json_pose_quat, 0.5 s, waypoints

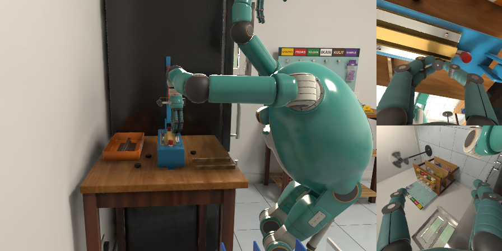R 120 -243 624, -49 -50 -71, 70 26 -66, 126, tips 0 -75 146, 12 74 147, -12 74 147. L 528 18 99, 0 0 -100, 43 -90 0, 14, tips 0 16 145, 12 -16 146, -12 -15 146. Base. Camera 307 1211 381, 13 -97 -21, -99 -14 1
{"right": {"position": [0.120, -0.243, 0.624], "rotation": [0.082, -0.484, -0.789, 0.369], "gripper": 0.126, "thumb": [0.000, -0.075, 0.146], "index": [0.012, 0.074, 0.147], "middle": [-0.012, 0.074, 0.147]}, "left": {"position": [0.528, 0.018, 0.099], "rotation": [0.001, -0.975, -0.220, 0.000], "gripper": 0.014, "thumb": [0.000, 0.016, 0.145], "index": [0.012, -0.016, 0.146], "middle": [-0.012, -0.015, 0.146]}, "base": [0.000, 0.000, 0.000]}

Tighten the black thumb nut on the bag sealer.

{"left": {"position": [0.526, 0.018, 0.099], "rotation": [0.000, -0.928, 0.372, 0.004], "gripper": 0.000, "thumb": [0.000, 0.002, 0.140], "index": [0.012, -0.006, 0.143], "middle": [-0.012, -0.007, 0.143]}}
